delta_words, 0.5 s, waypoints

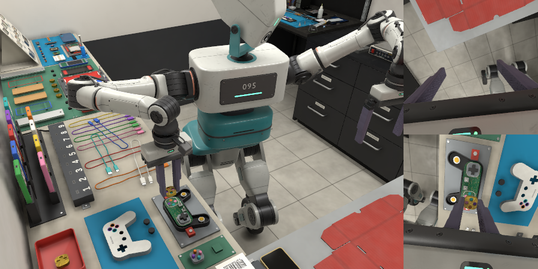R -91 682 701, 0 100 -1, -87 -1 -49, 31. L 540 591 842, 0 100 0, -96 0 -29, 128. Base. Camera 766, 0 57 82, 100 0 0

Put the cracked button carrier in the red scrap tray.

R left 165 up 6 near 85 tipnear 3 tipleft 6 close 5 L right 0 B500500500
